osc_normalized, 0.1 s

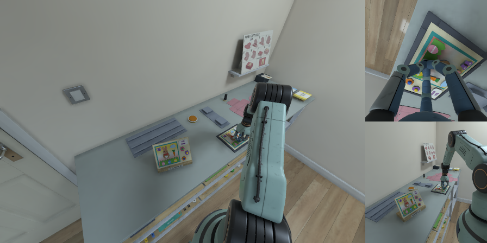R 316 -498 35, 0 0 -100, 100 0 0, 0, tips 0 -5 146, 6 4 146, -5 4 146. Base. Camera 37 164 769, 61 -41 -68, -56 -83 0

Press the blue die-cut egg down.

[0.002, 0.001, 0.008, 0.000, 0.000, 0.000, 0.65, 0.000, 0.000, 0.000, 0.000, 0.000, 0.000, 0.000, 0.000, 0.000, 0.000, 0.000, 0.000]
